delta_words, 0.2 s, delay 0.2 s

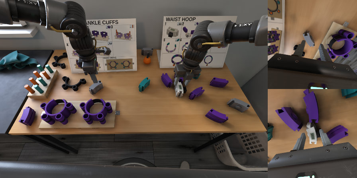R 257 546 435, 0 100 0, 100 0 3, 48. L -193 482 426, 0 100 0, 14 0 -99, 47. Head 2 54. Camera 612, 0 81 59, 100 0 0

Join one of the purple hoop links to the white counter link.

R right 15 up 13 away 72 ccw 1 L right 0
